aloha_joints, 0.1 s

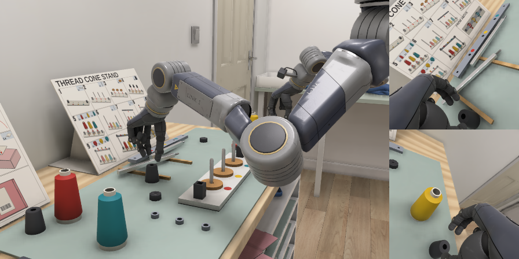R joints 84 64 -104 134 26 -94 82, 365 -296 90, 0 1 -100, 82 -58 -1, 39, tips 15 20 124, 24 74 125, 6 74 125, -10 40 66, -21 39 59. L joints 45 54 -64 83 51 -70 -3, 586 198 79, 0 0 -100, -89 45 0, 39, tips 15 -20 124, 24 -74 125, 7 -73 125, -10 -40 66, -22 -39 60. Torso joints 571. Base. Camera 117 961 372, 40 -88 -25, -91 -42 0
[0.779, 0.944, -1.109, 1.451, 0.893, -1.220, -0.057, 0.41, 0.015, -0.020, 0.124, 0.024, -0.074, 0.125, 0.007, -0.073, 0.125, -0.010, -0.040, 0.066, -0.022, -0.039, 0.060, 1.472, 1.121, -1.808, 2.335, 0.447, -1.638, 1.426, 0.41, 0.015, 0.020, 0.124, 0.024, 0.074, 0.125, 0.006, 0.074, 0.125, -0.010, 0.040, 0.066, -0.021, 0.039, 0.059, 0.571, 0.000, 0.000, 0.000]

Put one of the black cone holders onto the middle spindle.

[0.778, 0.946, -1.108, 1.450, 0.894, -1.221, -0.057, 0.41, 0.015, -0.020, 0.124, 0.024, -0.074, 0.125, 0.007, -0.074, 0.125, -0.010, -0.040, 0.067, -0.021, -0.039, 0.060, 1.512, 1.113, -1.870, 2.317, 0.394, -1.597, 1.433, 0.41, 0.015, 0.020, 0.124, 0.024, 0.074, 0.125, 0.006, 0.074, 0.125, -0.010, 0.040, 0.065, -0.021, 0.039, 0.059, 0.570, 0.000, 0.000, 0.000]
